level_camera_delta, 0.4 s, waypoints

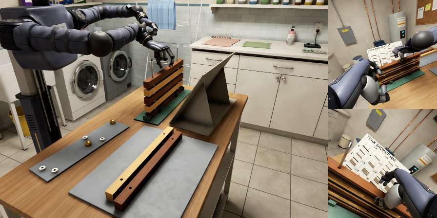R 6 332 1122, 24 96 -13, 86 -27 -43, 41, tips 15 19 124, 24 74 125, 6 74 125, -10 40 65, -21 39 58. L -90 247 1366, -4 85 -52, -84 26 48, 18, tips 17 -23 106, 17 -71 108, 7 -43 74, -10 -40 66, -21 -40 59. Base. Camera 550, -1 46 89, 100 1 0

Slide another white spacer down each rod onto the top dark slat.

R500481501t500499500i500501500m500500500r500500501l500500501 L500500500500500500501t500500500i500499499m500500500r500500500l500500500 B500500500
